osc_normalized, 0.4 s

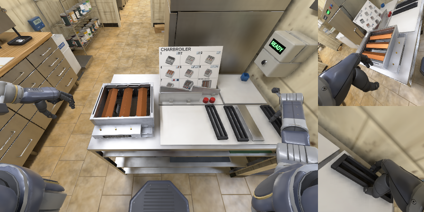R 481 -703 27, 0 1 -100, 5 -100 -1, 49, tips 15 15 125, 23 79 125, 5 79 125, -10 41 58, -21 40 52. L 403 400 239, -1 -1 -100, -76 65 0, 56, tips 15 -11 125, 24 -82 125, 6 -82 125, -10 -40 66, -21 -39 60. Base. Head 0 52. Camera 110 -3 647, 61 0 -79, 0 -100 0

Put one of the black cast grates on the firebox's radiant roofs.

[0.054, 0.499, 0.520, 0.041, 0.022, 0.468, 0.28, 0.000, 0.000, 0.000, 0.000, 0.000, 0.000, 0.000, 0.000, 0.000, -0.006, 0.005, -0.002, -0.002, 0.005, -0.006, -0.001, 0.000, 0.001, 0.000, 0.000, 0.000, -0.17, 0.000, 0.000, 0.000, 0.000, 0.000, 0.000, 0.000, 0.000, 0.000, 0.000, 0.000, 0.000, 0.000, 0.000, 0.000, 0.000, 0.000, 0.000, 0.000, 0.000]
